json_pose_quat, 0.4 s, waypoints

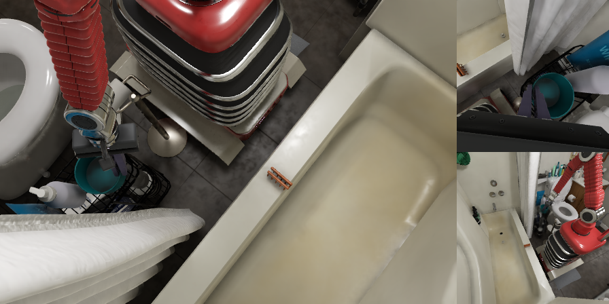R 152 -474 736, 20 -28 -94, -69 -72 7, 7. Camera 412 -389 1749, -8 11 -99, 78 63 0
{"arm": {"position": [0.152, -0.474, 0.736], "rotation": [0.095, 0.916, -0.362, 0.146], "gripper": 0.007}}

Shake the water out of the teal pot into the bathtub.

{"arm": {"position": [0.151, -0.474, 0.787], "rotation": [0.096, 0.916, -0.362, 0.146], "gripper": 0.000}}
